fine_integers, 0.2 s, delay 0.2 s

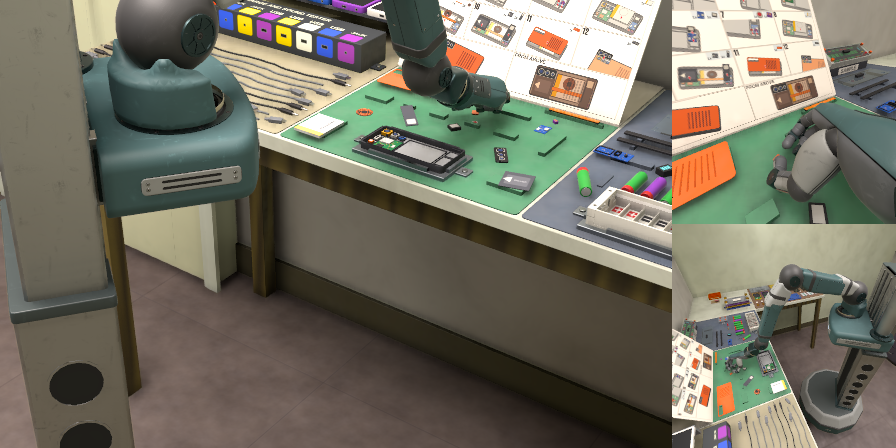R 630 368 13, 16 68 -71, 97 -22 1, 6, tips 18 32 106, 18 62 108, 6 43 74. Base. Camera -100 -1131 767, 26 82 -51, 95 -30 0
62964,36836,1253,-19854,-15917,-8213,588,1790,3196,10607,1806,6241,10771,643,4326,7441,0,0,0

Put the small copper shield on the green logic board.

63284,37205,-206,-19930,-16571,-7498,604,1793,3187,10608,1804,6261,10767,641,4319,7425,0,0,-2
